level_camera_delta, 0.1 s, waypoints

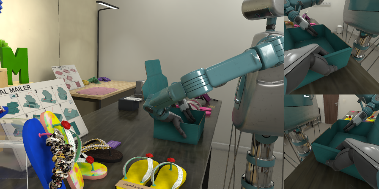R 314 396 1382, 62 78 -12, -29 7 -96, 3, tips 17 39 123, 17 57 124, 4 57 123. L 217 399 1119, 54 77 -33, -43 -8 -90, 3, tips 15 -38 124, 21 -56 126, 4 -56 124. Base. Camera 1337, 1 19 98, 100 -4 0

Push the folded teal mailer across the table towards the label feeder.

R502500501500500499497t504529485i503481492m501493497 L502500500500500500497t505466481i498524487m501511494 B510503499
